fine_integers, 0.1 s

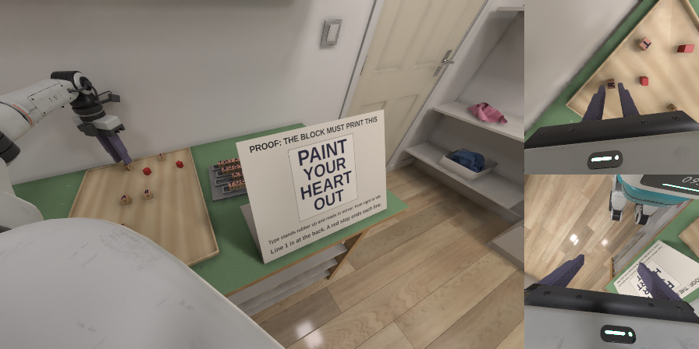R 343 -146 377, 0 0 -100, 0 100 0, 128. L 288 767 58, 0 1 -100, 36 -93 -1, 31. Base. Head 34 43. Camera 139 46 464, 61 41 -68, 56 -83 0
34264,-14618,37743,-4,31413,3,12800,28806,76678,5834,-30835,-5666,-45,3072,0,0,0,5907,7426

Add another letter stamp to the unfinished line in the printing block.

34264,-14618,37741,-4,31413,2,12800,28806,76678,4834,-30837,-5667,-48,3072,-1,3,-2,5879,7420
